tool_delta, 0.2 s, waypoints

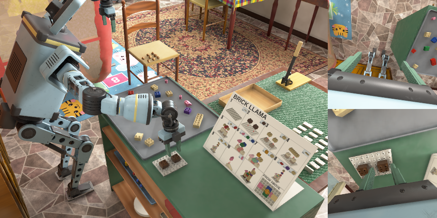R 44 983 942, 11 98 -16, 82 0 57, 43. L -320 719 1691, 0 100 0, 55 0 -84, 110. Base. Camera 1036, 0 62 78, 100 0 0

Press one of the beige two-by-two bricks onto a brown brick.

R535489480499500494500 L500500500 B500500500
